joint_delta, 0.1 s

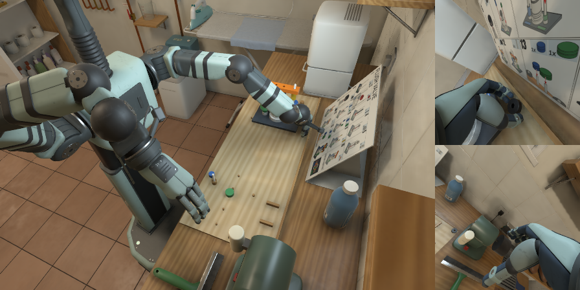R joints 153 28 54 89 67 -23 -31, 537 -188 418, 0 0 -100, 100 0 0, 81, tips 13 -10 103, 18 89 104, 3 90 105, -11 90 102. L joints 99 15 5 53 52 -27 50, 558 469 27, 0 0 -100, 12 -99 0, 33, tips 13 -15 104, 20 -61 105, 5 -60 106, -9 -34 55. Torso joints 827. Base. Camera 786 -354 883, -44 50 -75, 81 57 -9

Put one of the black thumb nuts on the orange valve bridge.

L498500500498499500500492t500496500i500505500m500506500r500500500 B500500500
